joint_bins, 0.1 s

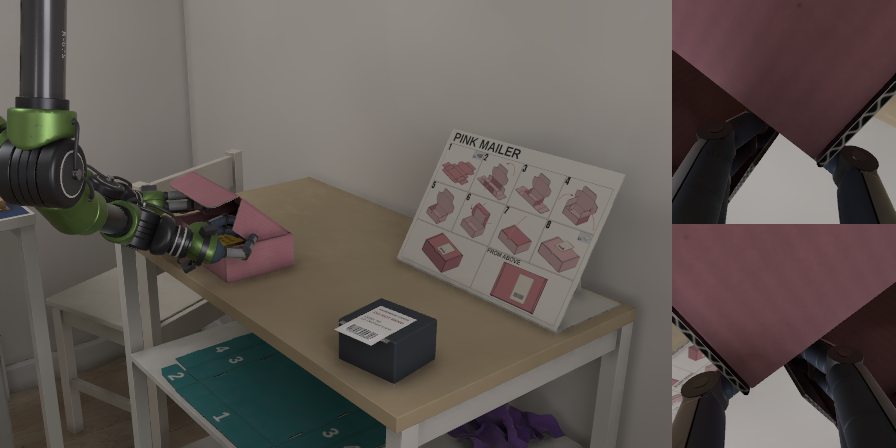R joints -44 -23 86 -76 -61 40, 432 -109 890, 97 22 -10, -14 84 52, 0, tips 0 -13 144, 12 -1 144, -12 10 147. L joints -44 -23 86 -76 -60 39, 436 97 894, 96 -25 -10, 17 84 -52, 0, tips 0 7 144, 12 -3 145, -12 -13 148. Torso joints 756. Base. Camera -299 -1475 1481, 53 77 -35, 82 -57 0

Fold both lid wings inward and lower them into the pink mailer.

128 128 128 128 128 128 8 128 127 128 128 129 128 128 129 128 128 128 128 128 128 128 0 128 128 128 128 128 128 128 128 128 128 128 128 128
